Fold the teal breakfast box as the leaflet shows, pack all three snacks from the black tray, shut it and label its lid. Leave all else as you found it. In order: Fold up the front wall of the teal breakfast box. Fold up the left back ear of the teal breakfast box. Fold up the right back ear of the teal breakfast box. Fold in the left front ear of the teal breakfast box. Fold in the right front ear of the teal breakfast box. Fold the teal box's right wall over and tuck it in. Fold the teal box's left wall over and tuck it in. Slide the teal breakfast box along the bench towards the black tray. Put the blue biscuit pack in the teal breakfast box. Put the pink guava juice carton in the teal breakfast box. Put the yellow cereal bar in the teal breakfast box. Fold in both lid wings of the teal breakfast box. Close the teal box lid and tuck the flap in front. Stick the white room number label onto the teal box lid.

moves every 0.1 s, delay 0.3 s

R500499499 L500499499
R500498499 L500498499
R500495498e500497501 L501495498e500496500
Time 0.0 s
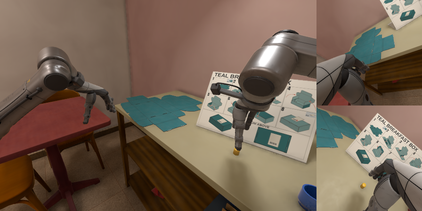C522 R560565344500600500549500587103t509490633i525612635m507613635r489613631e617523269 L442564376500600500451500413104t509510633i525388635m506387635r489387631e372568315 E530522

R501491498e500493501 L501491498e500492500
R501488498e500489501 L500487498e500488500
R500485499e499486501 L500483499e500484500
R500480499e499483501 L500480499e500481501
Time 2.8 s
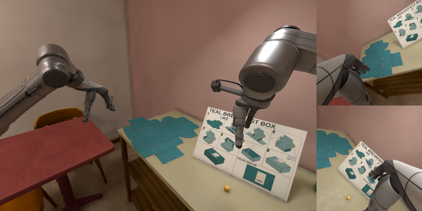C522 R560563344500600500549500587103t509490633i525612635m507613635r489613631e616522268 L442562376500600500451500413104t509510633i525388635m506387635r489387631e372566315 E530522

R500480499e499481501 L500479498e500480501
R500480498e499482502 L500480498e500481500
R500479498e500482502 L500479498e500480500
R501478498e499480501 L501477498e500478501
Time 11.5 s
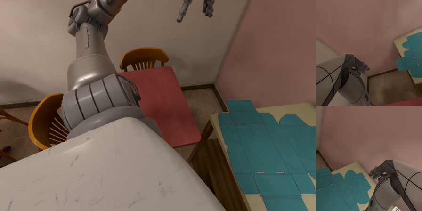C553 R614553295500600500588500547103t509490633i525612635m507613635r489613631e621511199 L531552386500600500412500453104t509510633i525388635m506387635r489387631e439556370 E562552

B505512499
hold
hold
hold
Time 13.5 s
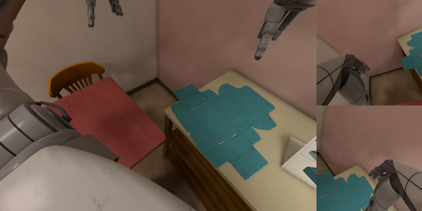C552 R560553347500600500550500587103t509490633i525612635m507613635r489613631e617511272 L442552380500600500450500413104t509510633i525388635m506387635r489387631e372556319 E530552

hold
hold
hold
hold
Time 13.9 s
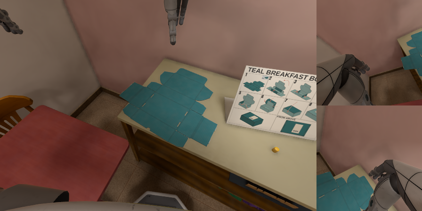C552 R507553362500600500510500600103t509490633i525612635m507613635r489613631e589511316 L386552344500600500490500400104t509510633i525388635m506387635r489387631e346556259 E506552

hold
hold
R507511501490509516500m500499500r500499500 L514509500501506499500t500499500i500501500m500501500r500501500
R512524504480518532500t501504501i500496501m500496500r500496500 L528519502502512498500t501496501i500504501m500504500r500504500
R517530506476523537500t501507501i500493501m500492500r500493500 L535522505502514497500t501493501i500507501m500508500r500508500
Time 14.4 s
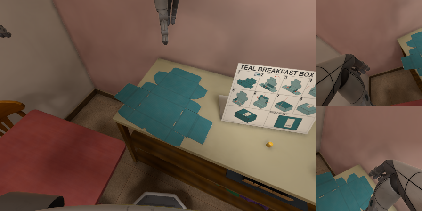C552 R503553362500600500507500600103t509490633i525612635m507613635r489613631e587511319 L383552341500600500493500400104t509510633i525388635m506387635r489387631e346556255 E504552

R517531505475524536500t502510500i500490500m500490500r500490500 L535522505502514497500t501491500i500509500m500510500r500510500
R513531503473526535500t502510500i500490500m500489500r500489500 L532523502502514497500t502490500i500510500m500511500r500511500
R511530500472527533500t502510500i500491499m500489500r500489500 L530523501502514496500t502490500i500510500m500511500r500511500
R510531499470528532500t502510500i500491500m500489500r500489500 L530522501503514496500t502490500i500510500m500511500r500511500
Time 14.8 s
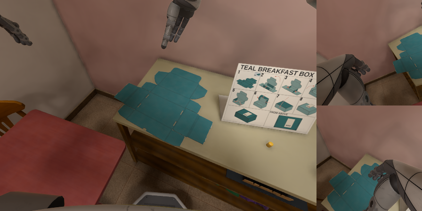C552 R506562363456587479526535590095t510495634i525606636m506607635r489608631e598526319 L394560343503600502476502403095t510504634i525394636m506393635r489393631e346561257 E504552

R510532499469528531500t502510500i500490500m500489500r500489500 L531522502503514496500t502490500i500510500m500511500r500511500
R510532499468527530500t502510500i500489500m500489500r500489500 L532522503502514497500t502489500i500510500m500511500r500511500
R509531498466527529500t502510500i500489500m500495500r500495500 L532523503502514497500t502490500i500510500m500505500r500505500
R507530497465527529500t501503500i500496500m500495500r500495500 L531522502503514497500t501497500i500504500m500505500r500505500
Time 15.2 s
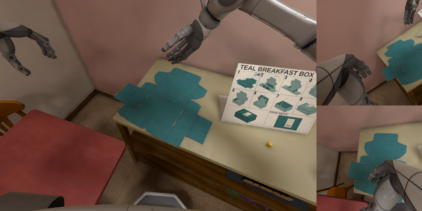C552 R508574364413544478527581552069t512508634i525594635m506593635r489593631e612552313 L407571344509600504456507410069t512492634i525407636m506407635r489407631e348569260 E504552

R505530496464527528500t500503500i500496500m500496500r500496500 L530522501503514496500t500498500i500504500m500504500r500504500e511526512
R504529495463526527500t500499500i500499500m500499500 L530522501502514496500t500498500i500503500m500502500e513526515
R503527495462525527500t501511499i500492499m500498499 L530523502502514497500t501483497i499511498m500504499
R503526496462525528500t500501500i500499500m500499500 L530523502502513497500t500499500i500501500m500501500
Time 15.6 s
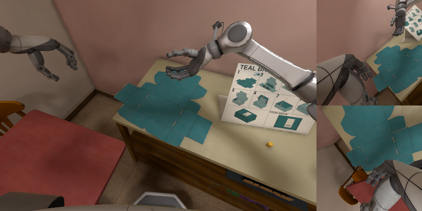C552 R510586365400497508497600498050t513517634i525583636m506584635r489585631e619577302 L420581346514599505439512422050t513483634i525416636m506416635r489415631e350577264 E504552

R502525497461525527500t500503500i500499500 L531522501502513497500t500502500
R501523497460524527500t499497500i500503500 L530522500502514497500t499507501
R501522497460523527500 L529523500503514496500
R502522498460523526500t500499500 L529524498503514496500
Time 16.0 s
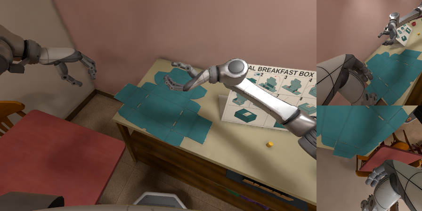C552 R513597366419477554450574455042t514522634i525579635m506582635r489582631e621598287 L434591347519598504425517436038t514475633i524422635m506419635r489418631e356587269 E504552

R502521499461522525500 L528524495502514497500
R502520500461522524500 L528524491502514497500
R502519502461522522500 L527525488502514497500
R503518503461522520500 L525525486502514497500e516522501
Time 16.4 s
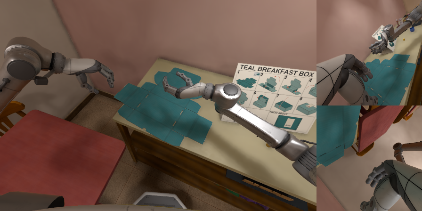C552 R515607367447491584417523450045t514520634i525581635m506582635r489582631e619612275 L445600347524597503415522452045t514480634i525419636m506419635r489418631e362596274 E504552

R503518504461522517500e511468526 L525525486502514497500
R503518505460522512500e508457537 L525525486503513497500
R504519507459521507500e503450544 L525524486503513497500
R504520508458520503500e497442550 L524524485502514497500
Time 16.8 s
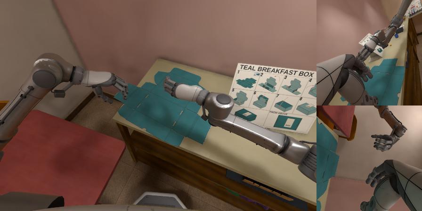C552 R517619369477538589406466490045t514520634i525581635m506582635r489582631e621610275 L458613342529596499407528475045t514480634i525419636m506419635r489418631e368605276 E504552

R504520508457518499500e489437552 L524524485502514497500
R505520509457515496500e481433551 L523523486502513497500
R504520508457513496500e472430549 L521522487502512497500
R502525508469509497500e472455535 L521523487502513497500
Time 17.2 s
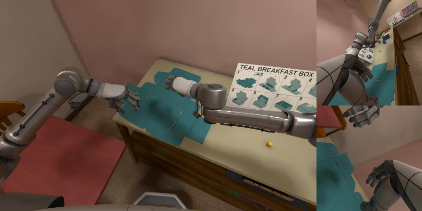C552 R519630371494583555415467541045t514520634i525581635m506582635r489582631e622590292 L469624336533594496406533495045t514480634i525419636m506419635r489418631e375612277 E504552

R500533508486504499500e479496516 L523524487502514497500
R499542506e484524505 L524525486502514498500
R499545506e485532501 L524525486502513498500
R499538504e487529499 L523526488502510498500
